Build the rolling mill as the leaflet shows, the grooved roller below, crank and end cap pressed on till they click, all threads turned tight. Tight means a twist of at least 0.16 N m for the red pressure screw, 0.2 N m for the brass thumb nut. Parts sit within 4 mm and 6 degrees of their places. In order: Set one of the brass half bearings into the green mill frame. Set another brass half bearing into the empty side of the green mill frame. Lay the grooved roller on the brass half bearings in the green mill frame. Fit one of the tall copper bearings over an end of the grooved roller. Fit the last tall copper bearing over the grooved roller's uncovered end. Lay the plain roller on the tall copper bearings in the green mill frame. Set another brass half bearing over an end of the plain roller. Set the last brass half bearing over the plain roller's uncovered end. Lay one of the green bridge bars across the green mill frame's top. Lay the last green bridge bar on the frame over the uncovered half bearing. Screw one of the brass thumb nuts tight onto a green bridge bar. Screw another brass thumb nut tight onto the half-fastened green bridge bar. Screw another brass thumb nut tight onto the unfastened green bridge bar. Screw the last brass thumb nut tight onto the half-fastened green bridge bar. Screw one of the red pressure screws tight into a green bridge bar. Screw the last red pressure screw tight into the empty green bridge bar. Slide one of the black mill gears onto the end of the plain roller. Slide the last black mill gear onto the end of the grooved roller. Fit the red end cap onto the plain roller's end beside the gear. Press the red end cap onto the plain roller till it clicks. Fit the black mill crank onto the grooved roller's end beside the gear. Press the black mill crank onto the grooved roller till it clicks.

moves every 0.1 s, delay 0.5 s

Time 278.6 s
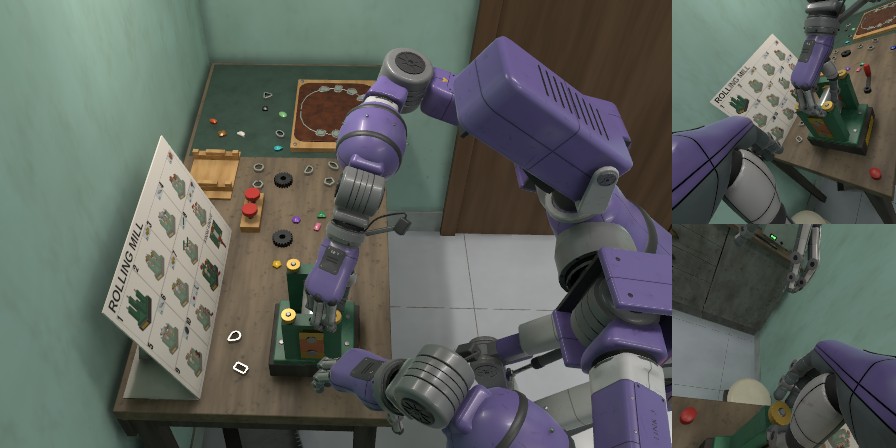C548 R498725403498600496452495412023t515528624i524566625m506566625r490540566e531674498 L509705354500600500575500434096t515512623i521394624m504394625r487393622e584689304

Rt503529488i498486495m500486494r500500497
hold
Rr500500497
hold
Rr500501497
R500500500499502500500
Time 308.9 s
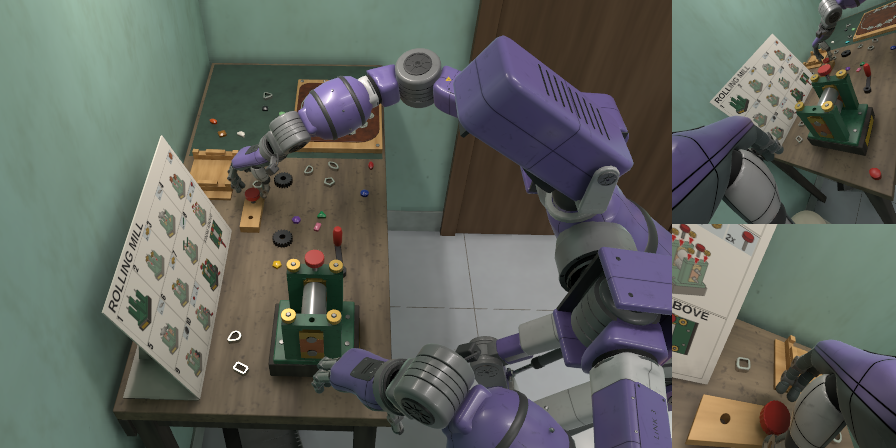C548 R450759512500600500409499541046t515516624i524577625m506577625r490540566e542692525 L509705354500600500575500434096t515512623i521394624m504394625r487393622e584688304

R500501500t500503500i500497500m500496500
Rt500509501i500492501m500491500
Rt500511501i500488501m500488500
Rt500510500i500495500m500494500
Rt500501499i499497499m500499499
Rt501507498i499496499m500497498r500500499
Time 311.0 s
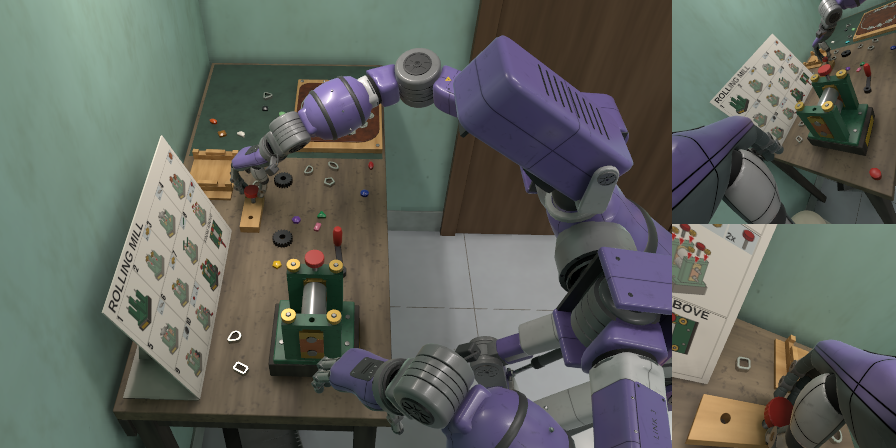C548 R450757512499600500409499541029t515524624i524568626m506568625r490541558e542691525 L509705354500600500575500434096t515512623i521394624m504394625r487393622e584688304

R521462442500488499500t500512497r500501499e499478492
R522467441500487499500t500513497i499494499m500494498e497480489
R522470440499486499500t501515496i499493498m500493497
R522472438500486500500
R522474438500486500500t501513497i499494498m500493498
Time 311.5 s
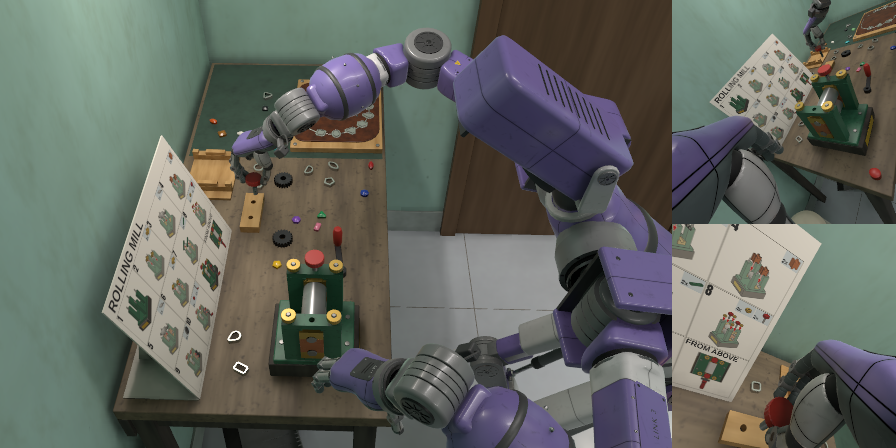C548 R455734496499600500405499530029t515524624i524568625m506568625r490542556e545681527 L509705354500600500575500434096t515512623i521394624m504394625r487393622e584688304

R522476436500485500500t501511498m500494499e491483476
R522479436500485499500t501510498i499495499m500495499e490483472
R523481435499486499500e489484468
R523484436499487500500t501511498e489487466
R524487434499487500500t501510498e489489463
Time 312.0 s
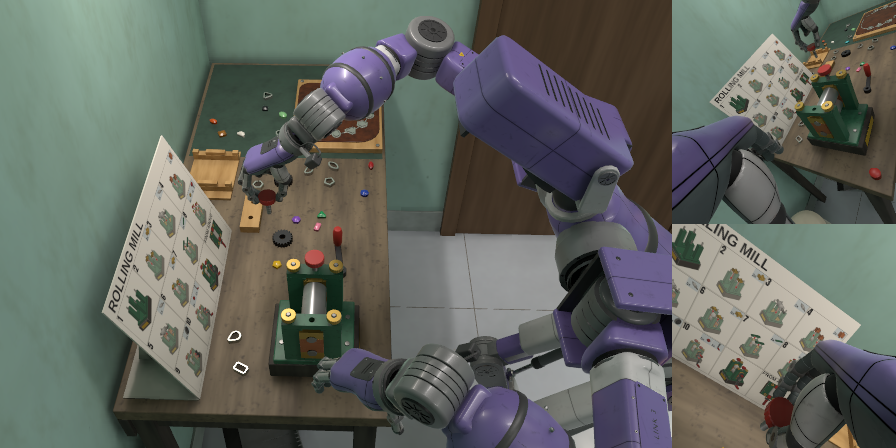C548 R465719468499600500400499509028t514524624i524567626m506568625r490543556e543671521 L509705354500600500575500434096t515512623i521394624m504394625r487393622e584688304

R524492435500488500500e490491460
R523500436500489500500e490495458
R520509443500491500500e491501461
R514518460499494500500e492507473
R508522479499496500500e494509487
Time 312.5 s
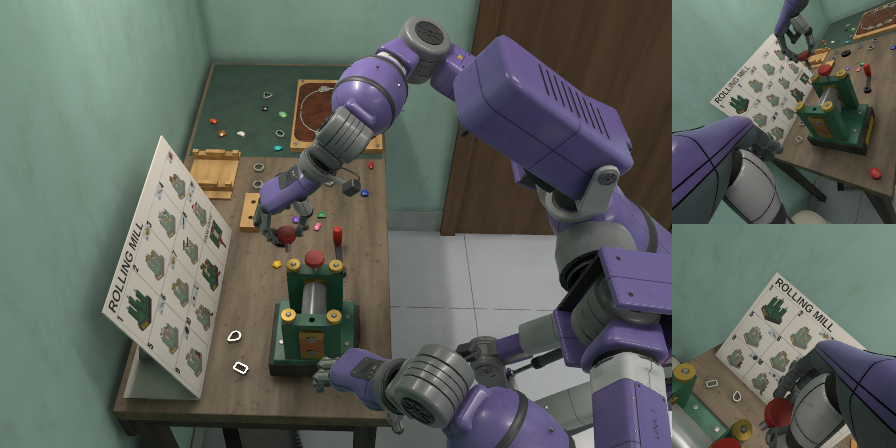C548 R478708431499600500402499481029t514524624i524567626m506568626r490543556e537663506 L509705354500600500575500434096t515512623i521394624m504394625r487393622e584688304

R503515492
hold
hold
hold
hold
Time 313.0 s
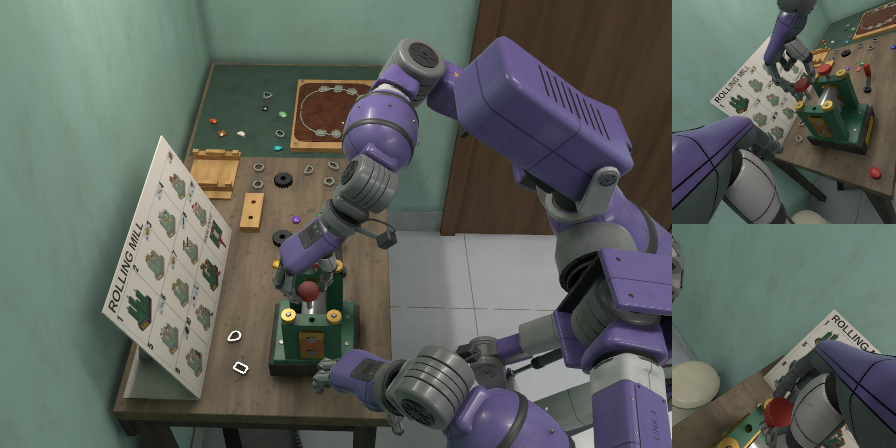C548 R488711404499600500406500466029t514524624i524567626m506568626r490543556e532662486 L509705353500600500575500434096t515512623i521394624m504394625r487393622e584688304

hold
R500500501
hold
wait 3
R500502499501500500500
R500504498
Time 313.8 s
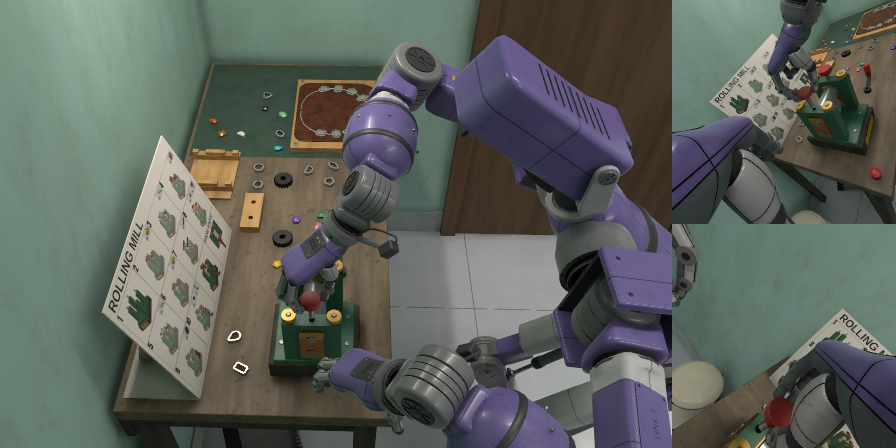C548 R488714403499600500406499465029t514524624i524567626m506568626r490543556e531663485 L509705353500600500575500434096t515512623i521394624m504394625r487393622e584688304

R500506499501500500500
R500506500
R500506500
R500506499
R500506500
R500506500
R500504500
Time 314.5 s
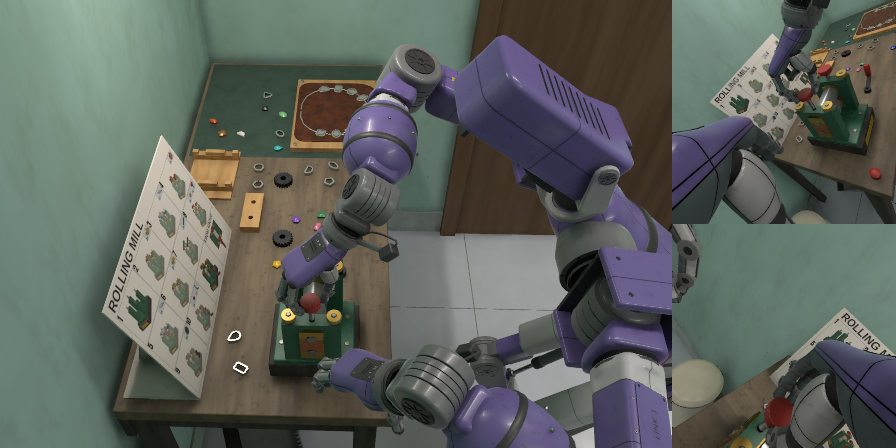C548 R488715403499600501406500465029t514524624i524567626m506568626r490543556e531664485 L509705353500600500575500434096t515512623i521394624m504394625r487393622e584688304

R500502500
Rt501512498m500494498
Rt501514497i499494499
R500500500t501515496m500493497
hold
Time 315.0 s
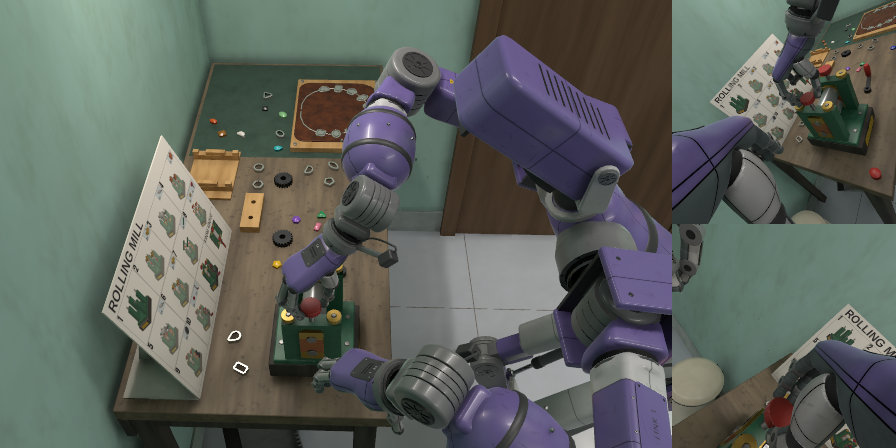C548 R488719403499600501406500465029t514524624i524567625m506568625r490543556e531665484 L509705354500600500575500434096t515512623i521394624m504394625r487393622e584688304

Ri499493498
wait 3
R500500500500500499500t501509498i499496499m500496499
Rt500502500i500499500m500499500
Rt500499500i500501500m500501500
R501499501499500500500t500499500i500502500m500502500
R508500505t500498500i500502500m500502500
R513500510t500498500i500502500m500502500
R508500518t500495500i499505499m500504499r500499503
R504501525r500499505
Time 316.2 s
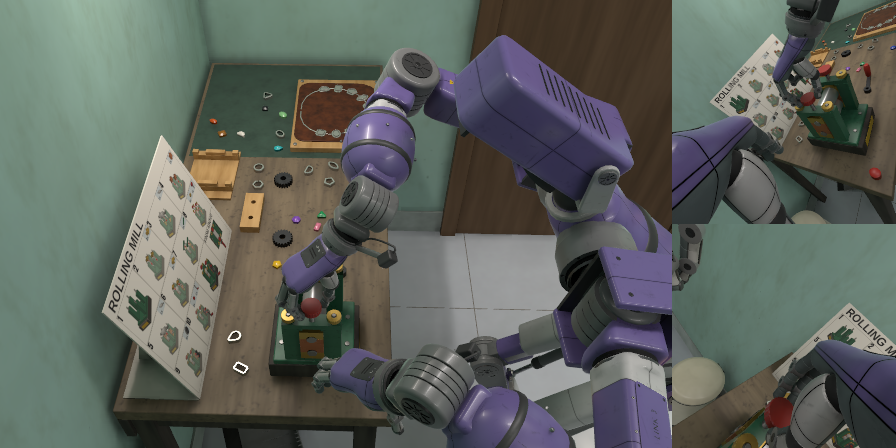C548 R488719403500600501406500465029t514524624i524567625m506568625r490543556e530665484 L509705354500600500575500434096t515512623i521394624m504394625r487393622e584688304

R518501527t501498500r500499505
R534501521i497489499r500499506e509492523
R529500499i499486499r500499505
R510500479r500499504
R502501467i501500500
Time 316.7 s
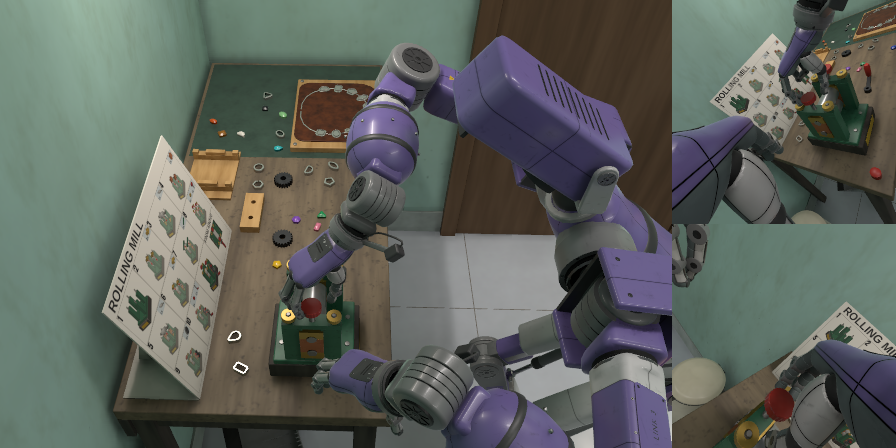C548 R491718406499600500406499465044t514520624i526582626m506577626r490543556e531665489 L509705353500600500575500434096t515512623i521394624m504394625r487393622e584688304

R502501466i501503501m500500501
R484503465500499499500m501508503e494503464
R461504474m502512504
R469504499m502515504
R493503524m501510502
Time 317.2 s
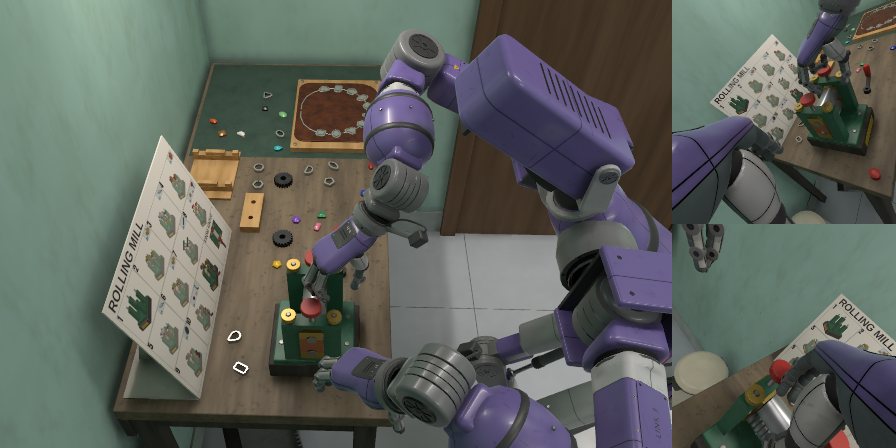C548 R500719410500600500406500465041t515518624i523573624m506576625r490541565e533663494 L509705354500600500575500434096t515512623i521394624m504394625r487393622e584688304

R502499536m499500500
R499499537m499496499e506499535
R514501532i498493499m499491498e509494532
R533501523i498487499
R529500500i499485499m500499500
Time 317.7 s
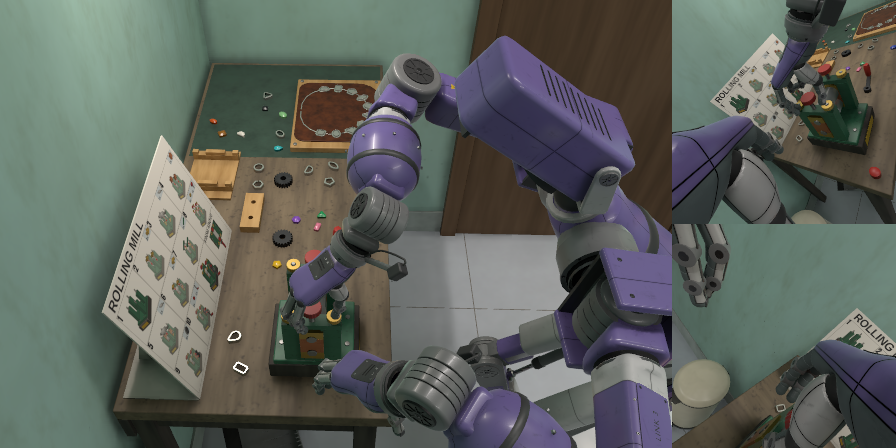C548 R491719397501600501406501465043t515518624i524576625m507577626r490540566e530665481 L509705353500600500575500434096t515512623i521394624m504394625r487393622e584688304

R510499478
R502501465i500500501
R502502465i501503501
R483503466i501505501m501508502e494504466
R461504474m502512503e494509471
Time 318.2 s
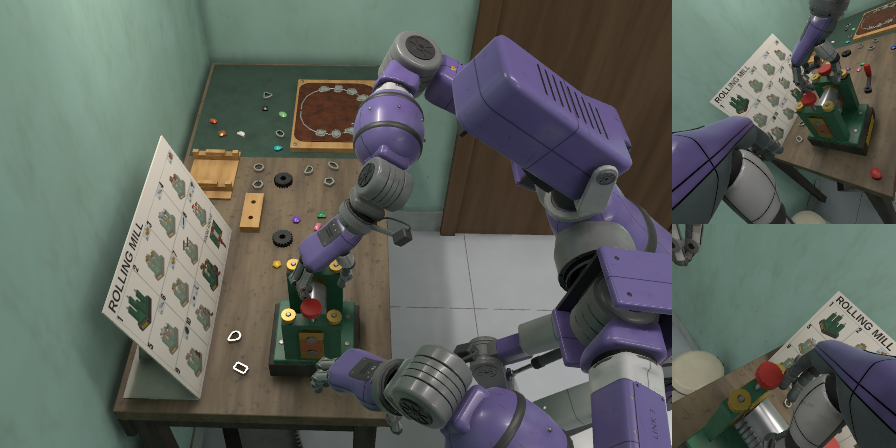C548 R497719414500600500406500465044t515518624i523579625m506576625r490540566e534664497 L509705354500600500575500434096t515512623i521394624m504394625r487393622e584688304

R470504500m501516505
R493503524m501511503
R502499536m500501500
R499499536m499496499
R514501532i498492499m499491498e508496532
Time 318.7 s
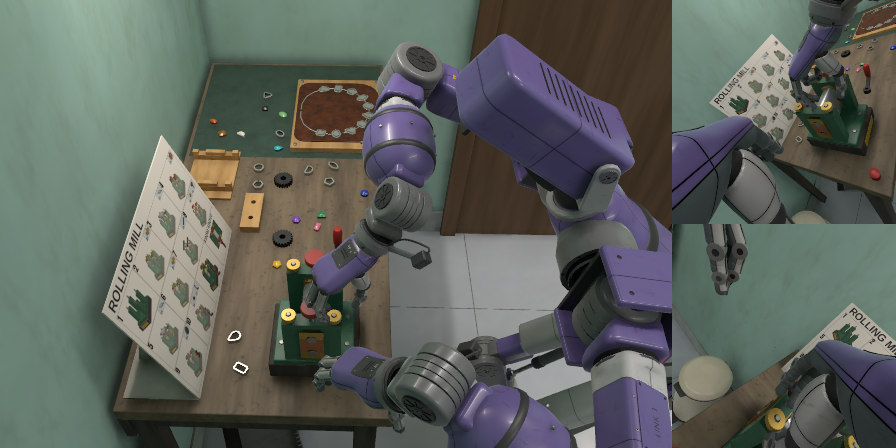C548 R499718399500600500406500465037t515518624i524575626m506565622r490540566e531663483 L509705354500600500575500434096t515512623i521394624m504394625r487393622e584688304

R533500523i497487499e510490525
R529500500i499484499m500499500
R510500478i500492499
R502501466i501500500
R502501465i501503501
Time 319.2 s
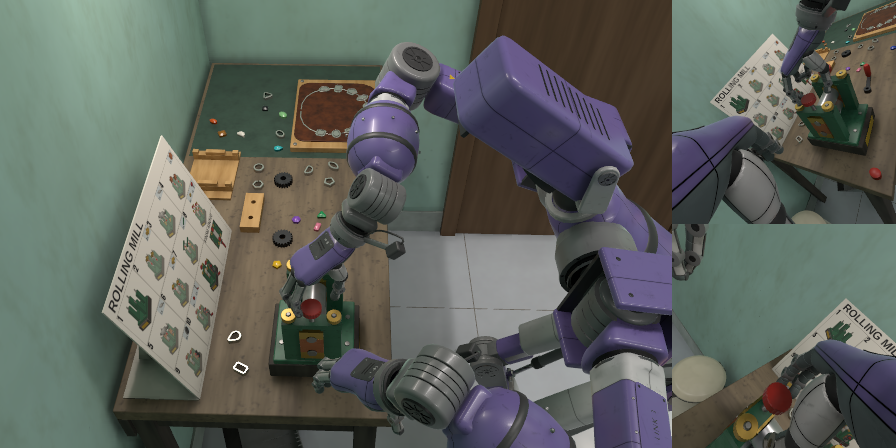C548 R491719408500600500406500465050t515518624i526587626m507579626r490540566e531666491 L509705353500600500575500434096t515512623i521394624m504394625r487393622e584688304

R484502465i501505501m501508502e494503464
R460504471m502512503e493511469
R463504484i500501500m502515504e495510479
Rm501509502
R499500507m500499500
